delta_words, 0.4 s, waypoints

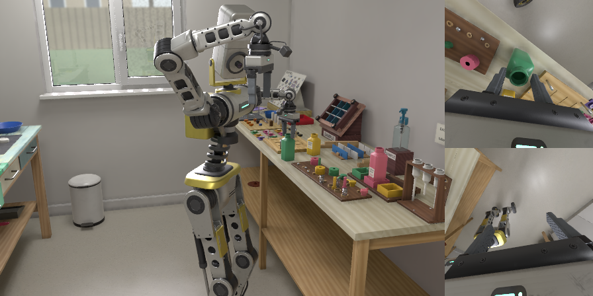R 108 204 1220, 0 100 0, -42 0 -91, 110. L 334 548 2082, 0 100 0, -55 0 84, 52. Base. Camera 1534, 0 28 96, 100 1 0

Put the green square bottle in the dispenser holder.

R right 0 L up 1 tipaway 0 close 21 B500500500
